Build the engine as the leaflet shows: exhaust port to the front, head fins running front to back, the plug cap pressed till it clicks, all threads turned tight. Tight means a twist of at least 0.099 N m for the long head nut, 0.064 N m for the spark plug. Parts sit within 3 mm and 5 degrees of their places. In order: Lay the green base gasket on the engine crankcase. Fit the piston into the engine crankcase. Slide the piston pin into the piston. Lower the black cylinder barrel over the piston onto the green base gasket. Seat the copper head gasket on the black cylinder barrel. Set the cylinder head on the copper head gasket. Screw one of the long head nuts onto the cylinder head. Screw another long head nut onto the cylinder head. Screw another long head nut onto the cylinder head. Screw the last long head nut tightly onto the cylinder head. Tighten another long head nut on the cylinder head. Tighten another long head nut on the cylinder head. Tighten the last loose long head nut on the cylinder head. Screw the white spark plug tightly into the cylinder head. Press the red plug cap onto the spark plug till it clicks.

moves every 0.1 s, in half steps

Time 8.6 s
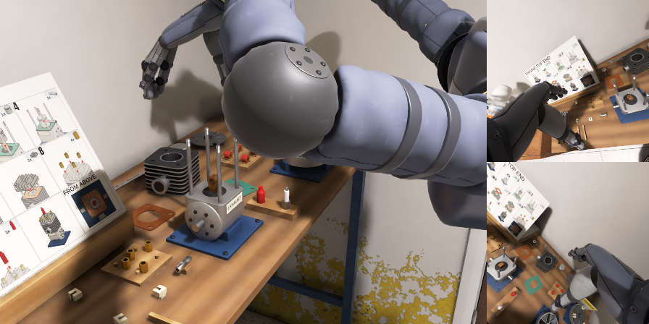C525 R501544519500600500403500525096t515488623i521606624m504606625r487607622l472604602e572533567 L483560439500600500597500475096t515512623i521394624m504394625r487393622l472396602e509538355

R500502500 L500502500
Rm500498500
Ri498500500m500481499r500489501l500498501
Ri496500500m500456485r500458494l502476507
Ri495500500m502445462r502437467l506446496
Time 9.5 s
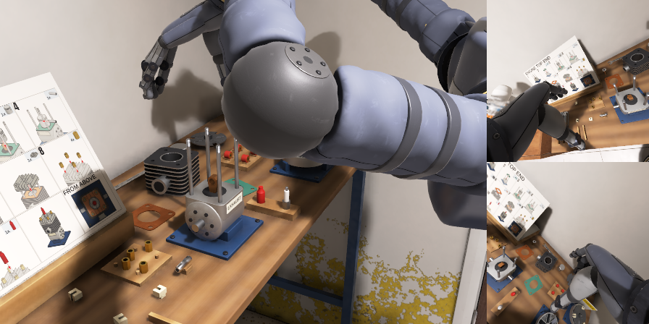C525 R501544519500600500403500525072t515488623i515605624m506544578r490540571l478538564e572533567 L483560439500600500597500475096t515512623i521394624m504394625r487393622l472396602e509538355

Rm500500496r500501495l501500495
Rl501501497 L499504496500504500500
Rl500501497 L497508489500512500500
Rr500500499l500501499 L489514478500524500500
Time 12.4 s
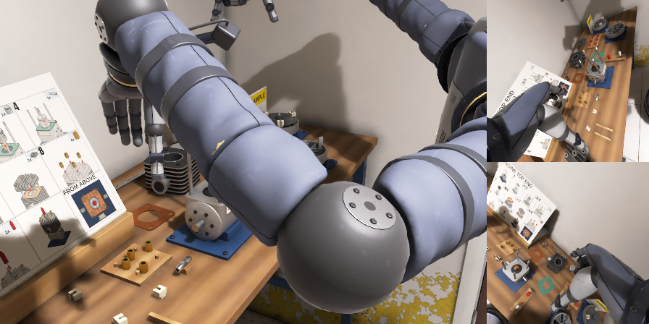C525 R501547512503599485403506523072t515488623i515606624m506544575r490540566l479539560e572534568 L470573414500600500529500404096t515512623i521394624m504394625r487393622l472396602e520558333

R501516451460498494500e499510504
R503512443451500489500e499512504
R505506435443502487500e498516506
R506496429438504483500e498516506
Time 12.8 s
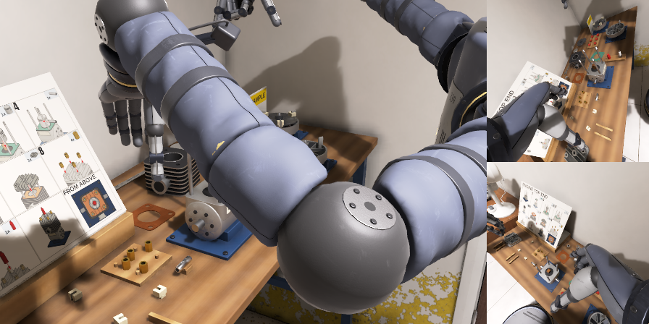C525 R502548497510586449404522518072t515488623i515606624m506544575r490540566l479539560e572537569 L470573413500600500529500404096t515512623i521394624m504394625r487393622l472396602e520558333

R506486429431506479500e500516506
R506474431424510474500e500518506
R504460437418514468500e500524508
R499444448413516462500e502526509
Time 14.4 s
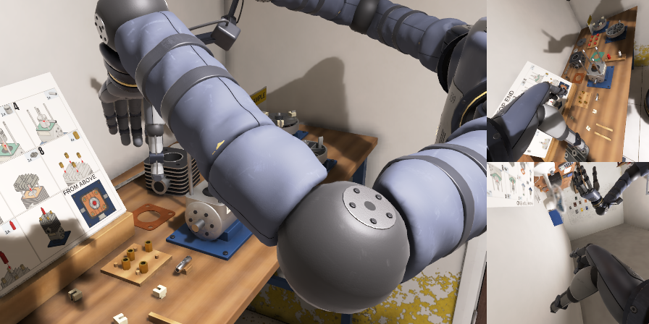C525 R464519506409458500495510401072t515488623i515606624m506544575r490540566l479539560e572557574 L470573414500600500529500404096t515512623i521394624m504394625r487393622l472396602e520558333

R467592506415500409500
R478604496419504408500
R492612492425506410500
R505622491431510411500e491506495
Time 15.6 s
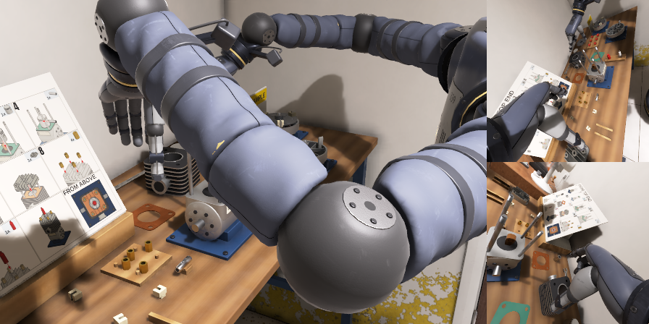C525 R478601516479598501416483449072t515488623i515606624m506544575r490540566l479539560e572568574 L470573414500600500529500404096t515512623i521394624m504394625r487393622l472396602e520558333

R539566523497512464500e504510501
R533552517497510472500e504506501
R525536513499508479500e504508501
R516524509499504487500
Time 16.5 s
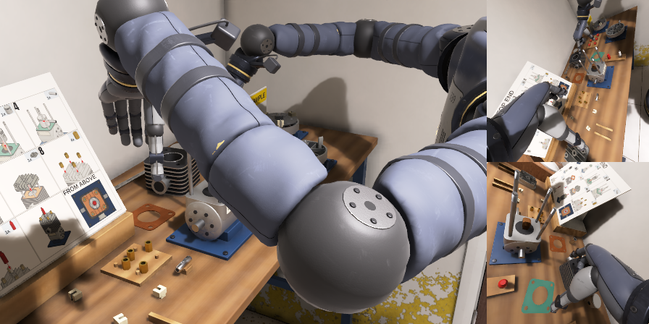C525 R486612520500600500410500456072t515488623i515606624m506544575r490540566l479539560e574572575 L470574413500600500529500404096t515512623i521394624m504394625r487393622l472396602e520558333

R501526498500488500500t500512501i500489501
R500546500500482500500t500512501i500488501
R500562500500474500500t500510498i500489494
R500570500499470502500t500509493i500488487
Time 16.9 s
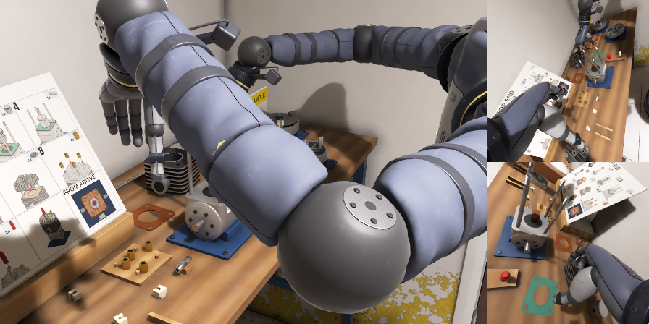C525 R486620520500600500417500444050t515502624i515590624m506544575r490540566l479539560e574575574 L470573413500600500529500404096t515512623i521394624m504394625r487393622l472396602e520558333

R500566500499472502500t500512486i500488483
R500550500500478500500t501511484i501490488
R501534498500486500500t501511489i501490495
R501518498t500509496i500497500
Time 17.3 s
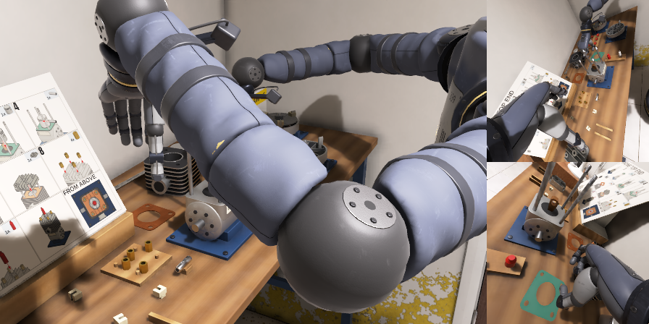C525 R486631520500600500427500431028t516516608i516575608m506544575r490540566l479539560e573581573 L470573414500600500529500404096t515512623i521394624m504394625r487393622l472396602e520558333

R500506500500498500500t500506498i501496499m500500498r500500499l500500499
Rt500502499i500496500m500500499r500499500
Rt501501499
Rt500501500i500498500m500500501
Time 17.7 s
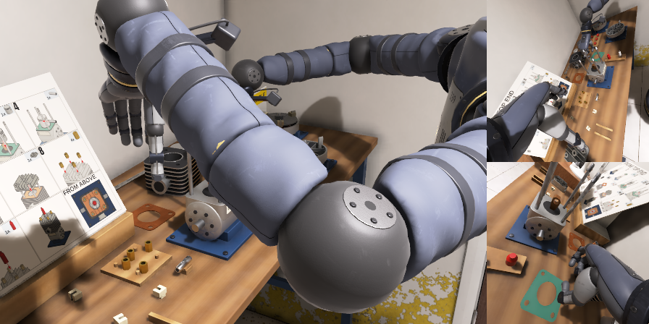C525 R486632520500600500428500430019t517522606i517569608m506544573r490540566l479539559e573581573 L470573413500600500529500404096t515512623i521394624m504394625r487393622l472396602e520558333

Rt500503500
R502506501t500505499i501494498m500500499r500501499
R502512501t500501500i500499500m500500501r500501500
R502522501i500501500m500500501
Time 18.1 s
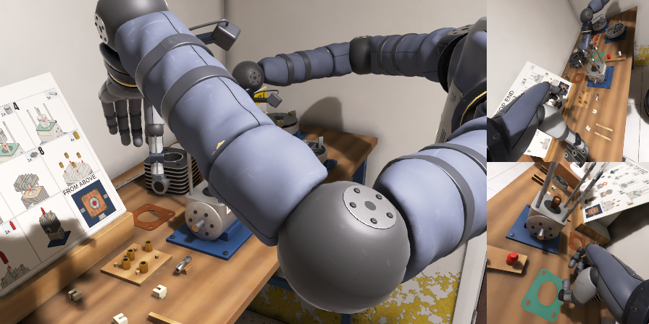C525 R486633520500600500428500430015t517525606i517567607m506543574r490540566l479539559e573581573 L470573413500600500529500404096t515512623i521394624m504394625r487393622l472396602e520558333

R502534501m500500501
R502546501e499508498
R502552501502502501500e501508498
R502548501
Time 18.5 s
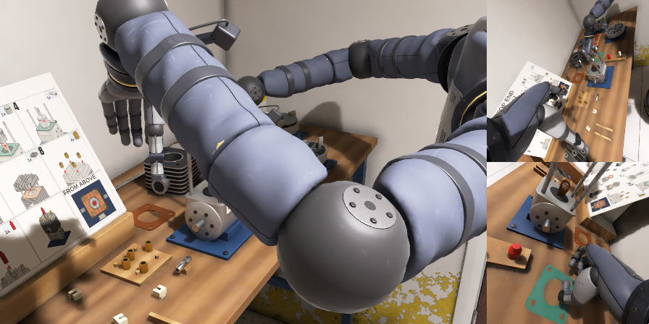C525 R487643520500600501428500431017t516524607i517569607m506544575r490540566l479539559e573584572 L470573414500600500529500404096t515512623i521394624m504394625r487393622l472396602e520558333

R502540501
R500528500
R500518500
R500510500
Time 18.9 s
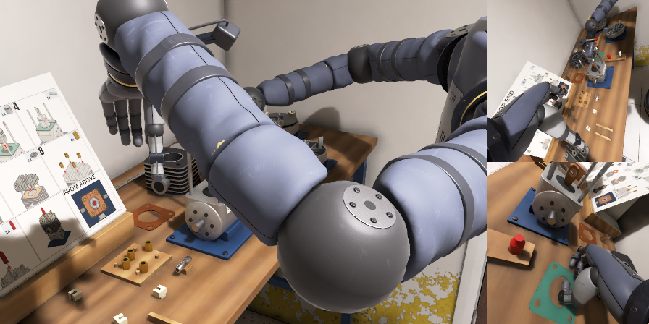C525 R487648520500600501427500431017t516524607i517569607m506544575r490540566l479539559e573586571 L470573414500600500529500404096t515512623i521394624m504394625r487393622l472396602e520558333

hold
hold
Rt501505500i500496501
hold
Ri500496501
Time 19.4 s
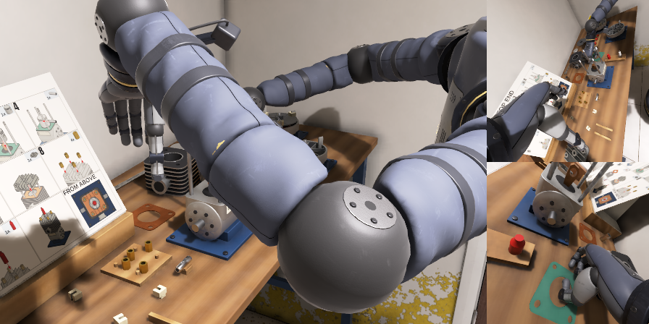C525 R487647520500600501427500431012t517528607i517566608m506543574r490540566l479539559e573586571 L470573413500600500529500404096t515512623i521394624m504394625r487393622l472396602e520558333

Ri501495500
Rt500502500i500495500
Rt500502500i500495500
Rt500503500i500495500
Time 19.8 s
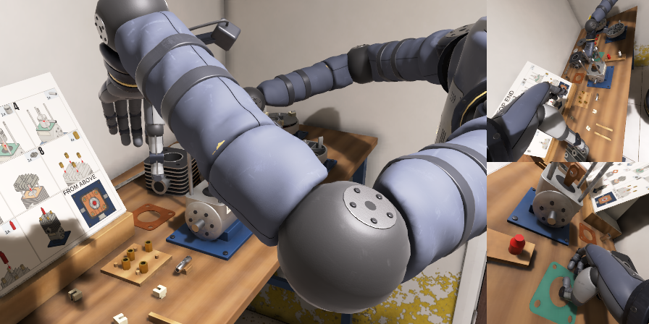C525 R487648520500600501427500431006t517531607i518561608m506543574r490540566l479539559e573586571 L470573413500600500529500404096t515512623i521394624m504394625r487393622l472396602e520558333

Rt500503500i500495500
Rt500500499i500499499
Rt501503498i501497498m500500498r500500498l500500499
Rt501506496i501494496m500500497r500500497l500500497
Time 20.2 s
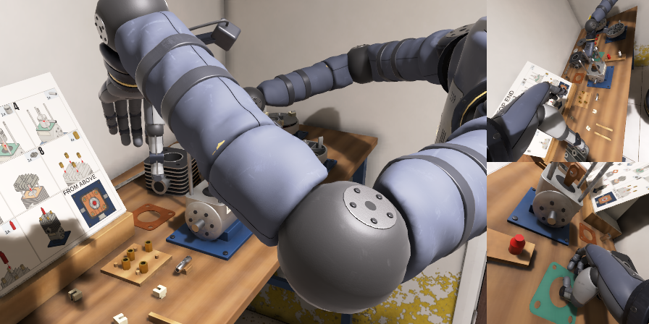C525 R487648520500600501427500431006t518531607i518560608m506543573r490540565l479539559e573586571 L470574413500600500529500404096t515512623i521394624m504394625r487393622l472396602e520558333

Rm500500497l501500497
Rt500507497i501492497m500500497r500500497
Rm500500497r500500497l501501498
Rm500500497l500500498
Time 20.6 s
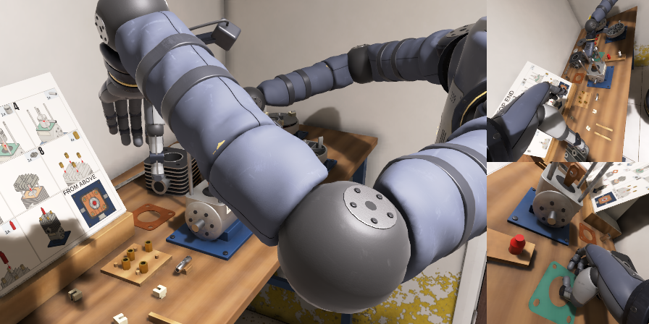C525 R487647520500600501427500431006t518531607i518560608m506543569r490540561l479540555e573586571 L470573413500600501529500404096t515512623i521394624m504394625r487393622l472396602e520558333

Rm500500497r500500497l500500498
Rm500500497l500500498
Rm500500497r500500497l500501498
R499502502
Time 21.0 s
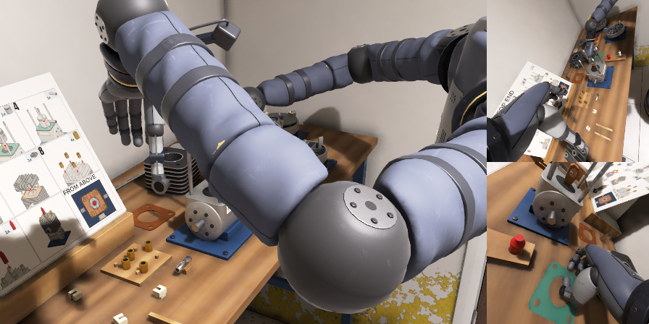C525 R487647520500600501427500431006t518531607i518560608m506544565r491540558l479540553e573586571 L470573413500600501529500404096t515512623i521394624m504394625r487393622l472396602e520558333

R499494502m500501497r499501498l500501498
R500486500
R499470498
R500454494500498500500m500501499r500501499l500501499
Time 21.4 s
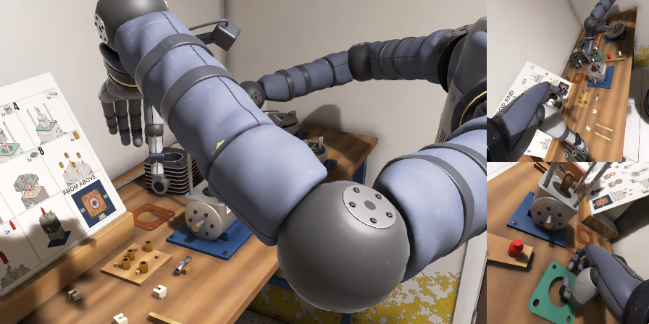C525 R487643520500600501427500431006t518531607i518560608m506545563r490541557l478541551e573585572 L470573414500600500529500404096t515512623i521394624m504394625r487393622l472396602e520558333

R499436489
R498422485500498500500
R497412481500496500500r500502499e487460503
R498406477498494499500e482458499
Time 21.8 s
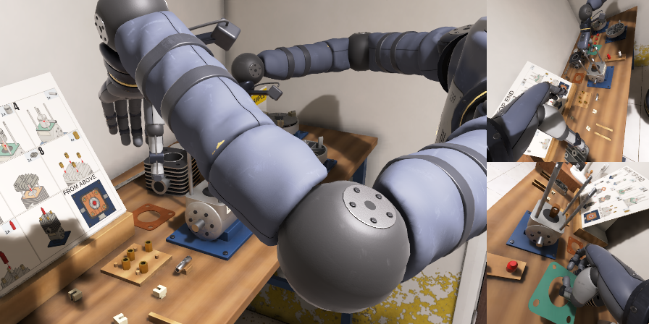C525 R486625517499600501429500429006t518531607i518560608m506545562r490543556l478542550e572579573 L470574414500600500529500404096t515512623i521394624m504394625r487393622l472396602e520558333

R498402475e480458497
R497400474500496500500e477458494
R497400474500494500500e475460491
R497402472500494500500e474458489
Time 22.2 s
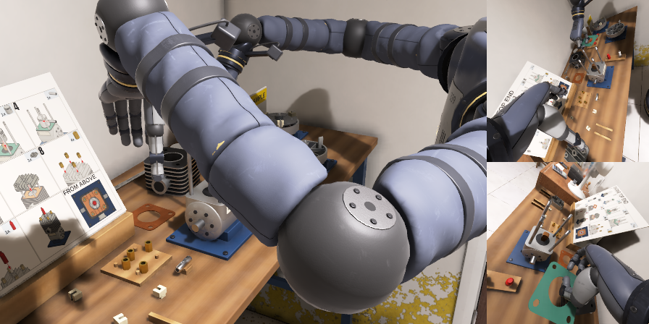C525 R485603511499600500432500427006t518531607i518560608m506545562r490543555l478542550e567571572 L470573413500600500529500404096t515512623i521394624m504394625r487393622l472396602e520558333

R497410466500494500500
R493424455500492500500
R492444438501488498500
R490466421500486500500
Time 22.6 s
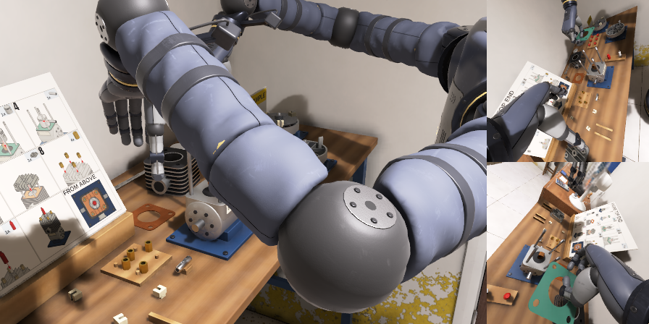C525 R484588500500600501438500422006t518531607i518560608m506545562r490543555l478542550e559564567 L470573414500600500529500404096t515512623i521394624m504394625r487393622l472396602e520558333

R489486410500484500500
R488504404500482500500e443488450
R489516408500482500500e447492449
R491520419499484502500e455498453
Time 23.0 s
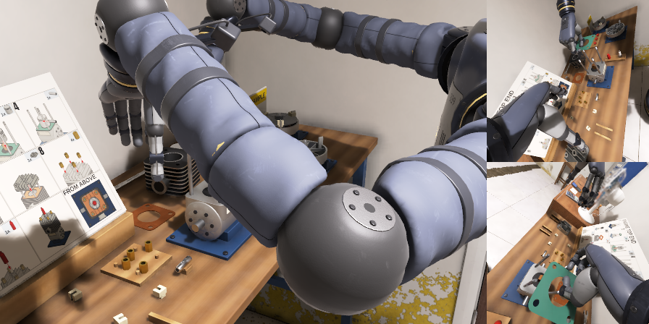C525 R482589480500600501448501414006t518531607i518560608m506545562r490543555l478542550e547562556 L470574413500600500529500404096t515512623i521394624m504394625r487393622l472396602e520559333

R494518438499488502500
R496514462
R499512479500496500500
hold
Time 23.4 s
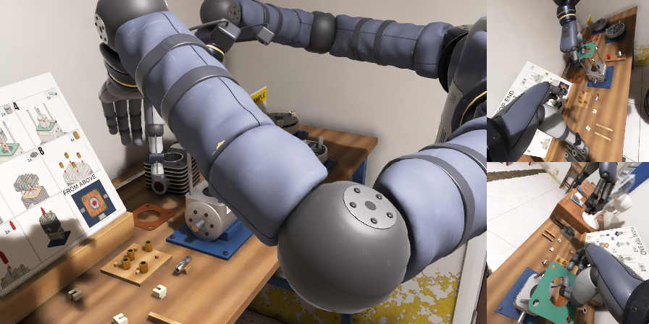C525 R481591472499600501453501412006t518531607i518560608m506545562r490543555l478542550e542563551 L470574413500600500529500404096t515512623i521394624m504394625r487393622l472396602e520558333

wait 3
R500502500
hold
R500504500
hold
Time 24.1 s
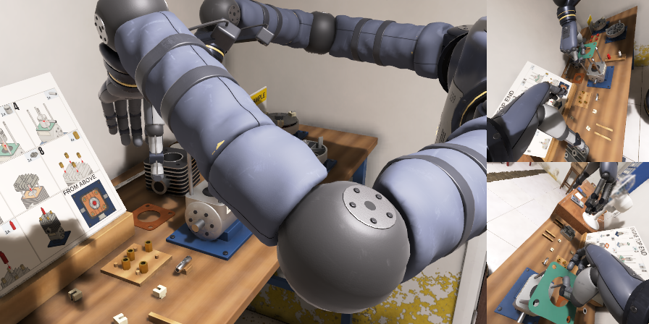C525 R481591472499600501453500412006t518531607i518560608m506545562r490543555l478542550e542563551 L470574413500600500529500404096t515512623i521394624m504394625r487393622l472396602e520558333

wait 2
R500504500
R500508500501500498500
R502512501499498498500
R502514501499496496500
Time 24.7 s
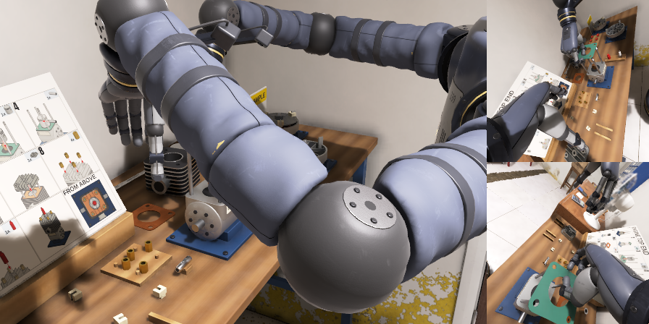C525 R481592472500600501453501412006t518531607i518560608m506545562r490543555l478542550e542564550 L470573413500600500529500404096t515512623i521394624m504394625r487393622l472396602e520558333

R502512501
R500510500
hold
hold
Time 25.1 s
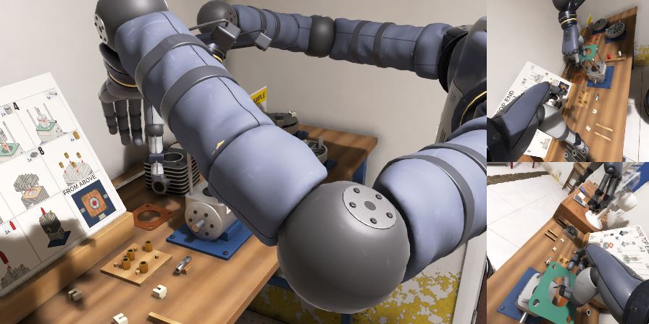C525 R481594472502600501454501411006t518531607i518560608m506545562r490543555l478542550e542565550 L470573413500600500529500404096t515512623i521394624m504394625r487393622l472396602e520558333

hold
R502502501499500498500
R502504501
R500506500
R500508500500498500500
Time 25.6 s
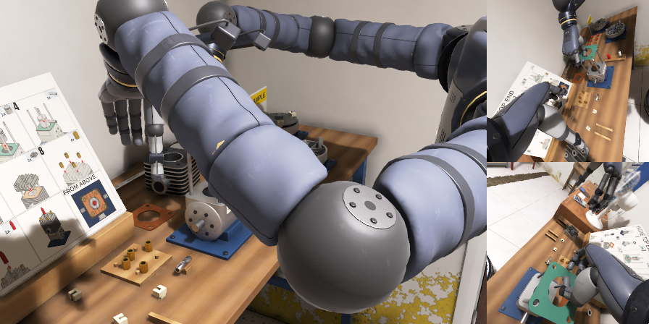C525 R481594472503600500454501411006t518531607i518560608m506545562r490543555l478542550e542565550 L470574413500600500529500404096t515512623i521394624m504394625r487393622l472396602e520558333

R501508498
R501508498
R500508500
R502508501
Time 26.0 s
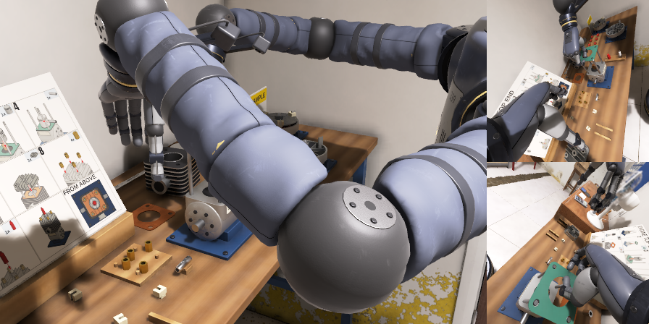C525 R481596472503600500455501411006t518531607i518560608m506545562r490543555l478542550e542566550 L470574413500600500529500404096t515512623i521394624m504394625r487393622l472396602e520558333

R502506501
R500504500
hold
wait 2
R500504500
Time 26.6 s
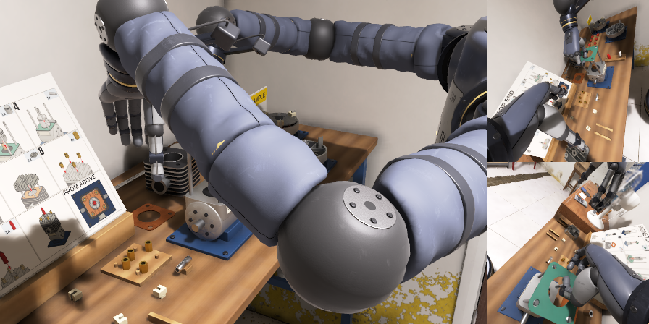C525 R481596472503600500455501411006t518531607i518560608m506545562r490543555l478542550e542566550 L470574413500600500529500404096t515512623i521394624m504394625r487393622l472396602e520558333

R500508500
R502512501
R502512501
R500514500
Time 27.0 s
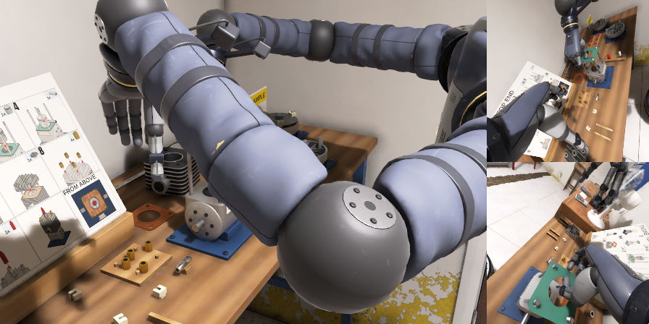C525 R481598472503600500455501411006t518531607i518560608m506545562r490543555l478542550e542567550 L470574413500600500529500404096t515512623i521394624m504394625r487393622l472396602e520558333

R500518500
R500520500
R500520500
R500516500501500502500
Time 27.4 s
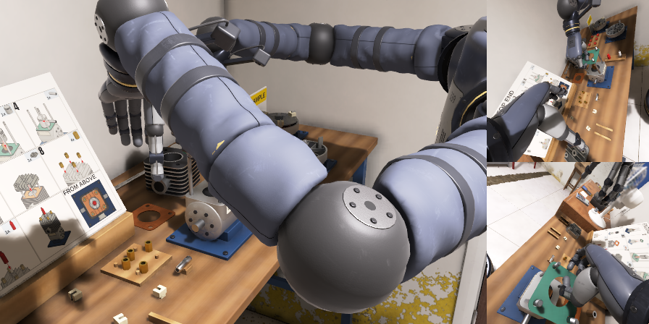C525 R481602472503600500455501411006t518531607i518560608m506545562r490543555l478542550e542569550 L470574413500600500529500404096t515512623i521394624m504394625r487393622l472396602e520558333

R502512501
hold
hold
hold
Rt500503498i501496498
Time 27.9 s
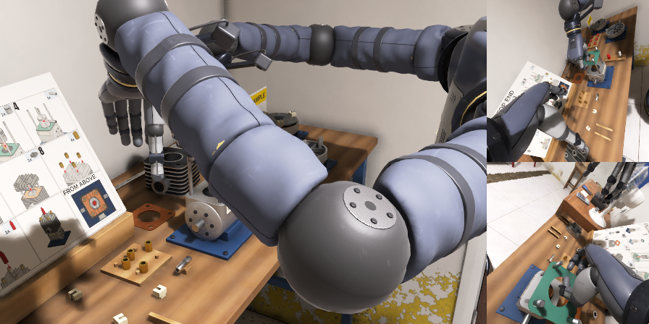C525 R481603472502600501455501411006t518531607i518560608m506545562r490544555l478542550e542570551 L470574413500600500529500404096t515512623i521394624m504394625r487393622l472396602e520558333

Rt501500500i500499500
Rt500498500i500502500
Rt500496501i500503500
Rt499495500i499505500
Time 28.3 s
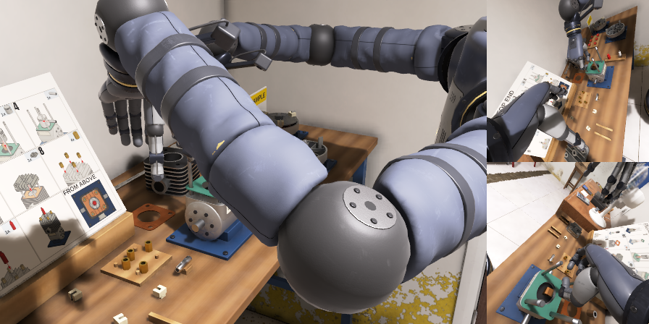C525 R481603472502600501455501411010t518528608i518562608m506545562r490544555l478542550e542570551 L470574413500600500529500404096t515512623i521394624m504394625r487393622l472396602e520558333

Rt499495500i499507500m500499503r500499502l500499501
Rt499498499m500499506r500496504l500499503
Rr500498506l501498506
Rm500500506r499500509l500499504
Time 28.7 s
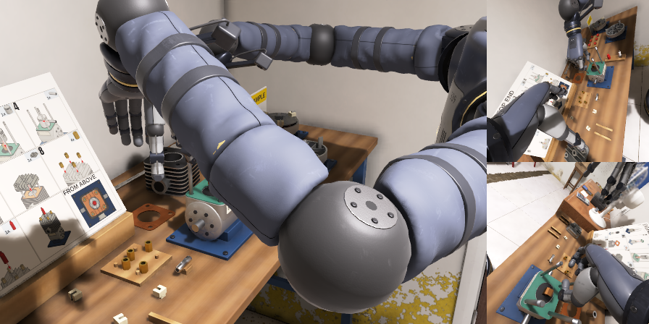C525 R481602472501600501455501411016t517525607i517569608m506544568r490541559l478540555e542570551 L470573413500600501529500404096t515512623i521394624m504394625r487393622l472396602e520558333

Ri500500499m500500505r500499510
R498506501m500499505r500499510l500500502
R497504503r500500509
R497498503r500501508
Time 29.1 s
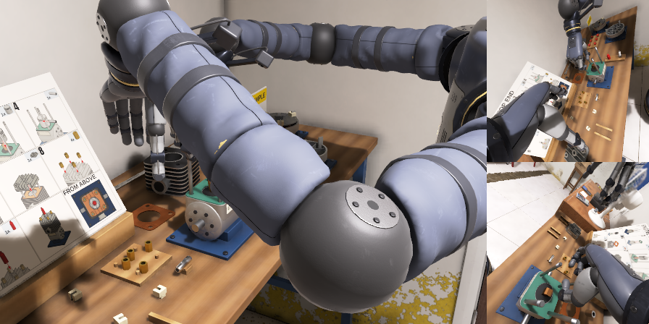C525 R482601472501600501455501411015t517526607i517568607m506543574r490540567l478540557e542569551 L470573413500600501529501404096t515512623i521394624m504394625r487393622l472396602e520558333

R497488503l501500502
R498474501
R498456499499500498500r499501500e495468497
R501450498r500500495l500499501e495466495
